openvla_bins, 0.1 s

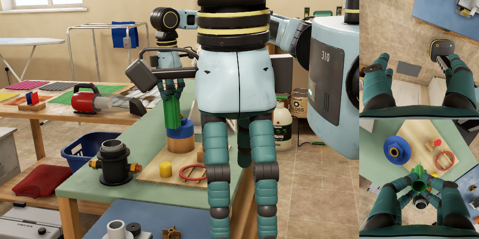R -27 -74 1200, 6 94 33, 43 27 -86, 3, tips 19 -9 130, 19 10 130, -19 10 130, -19 -10 130. L 52 63 380, 5 94 33, 1 -33 94, 112, tips 19 66 131, 19 -66 131, -19 -66 131, -19 66 131. Base. Camera 548, -5 -94 -33

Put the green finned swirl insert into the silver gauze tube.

111 131 119 128 127 127 0 128 128 128 128 128 128 128 128 128 128 128 128 128 128 128 128 128 128 255 128 128 128 128 128 128 128 128 128 128 128 128 128 128 128
